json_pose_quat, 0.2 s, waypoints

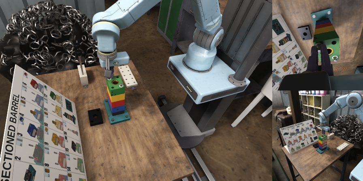R 593 99 205, 1 0 -100, -100 2 -1, 6. Base. Camera 707 621 667, -29 -63 -72, -93 35 7
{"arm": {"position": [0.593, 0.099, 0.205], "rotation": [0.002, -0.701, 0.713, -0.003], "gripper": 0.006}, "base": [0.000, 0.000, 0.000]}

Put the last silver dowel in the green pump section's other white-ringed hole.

{"arm": {"position": [0.592, 0.098, 0.199], "rotation": [0.001, -0.701, 0.713, -0.003], "gripper": 0.000}}
